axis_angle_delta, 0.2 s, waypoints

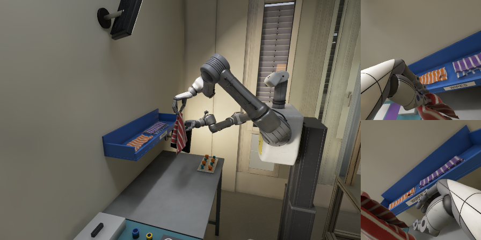R 626 -107 374, 22 94 -26, 97 -23 -1, 25, tips 15 30 134, 25 71 136, 6 71 136, -12 71 131. L 636 3 527, 19 9 -98, -89 -41 -21, 0, tips 16 -38 136, 26 -52 135, 6 -54 137, -11 -51 131. Base. Camera 216 1178 831, 31 -91 -28, -95 -32 -1

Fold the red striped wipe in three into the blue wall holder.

right position: 0.5 0.4 2.7; rotation: 0.52 -0.15 0.84 3.0; thumb: 0.0 0.0 0.0; index: 0.0 0.0 0.0; middle: 0.0 0.0 0.0; ring: 0.0 0.0 0.0
left position: 0.0 -0.1 3.2; rotation: 0.76 -0.36 0.54 0.1; thumb: 0.3 -2.7 -1.0; index: -0.4 1.3 -0.5; middle: 0.0 0.9 -0.5; ring: 0.0 0.0 0.0
base: 0.0 0.0 0.0
